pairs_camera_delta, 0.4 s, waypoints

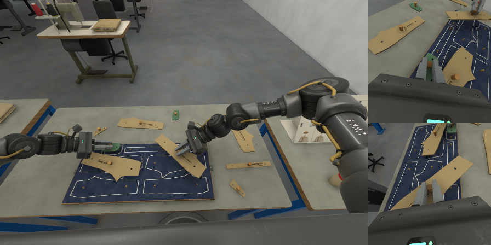R -24 128 623, -77 55 32, -29 -75 59, 14. L -356 107 672, 77 12 63, 37 73 -58, 14. Base. Camera 660, 0 -63 -78

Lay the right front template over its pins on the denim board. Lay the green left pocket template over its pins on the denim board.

R: position x=-7 y=+57 z=-45 rotation rx=-0.1 ry=-16.8 rz=-20.8 grip=-14 | L: position x=+0 y=+0 z=+0 rotation rx=+0.0 ry=-0.1 rz=-0.1 grip=-14 | base forward=+0 left=+0 turn_left=+0.0
